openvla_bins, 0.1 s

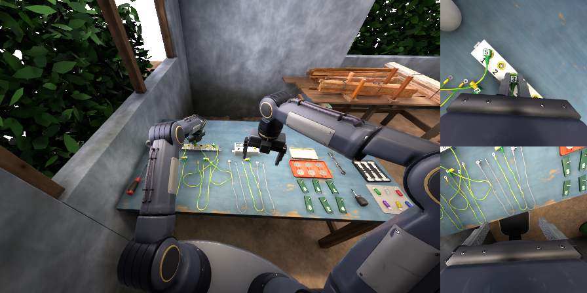R 154 45 573, 0 70 72, 96 19 -19, 110. L -168 -31 987, -23 43 87, 79 -44 42, 15. Camera 751, 0 -70 -72

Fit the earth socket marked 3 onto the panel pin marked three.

128 128 128 128 128 128 255 129 129 128 128 128 128 0
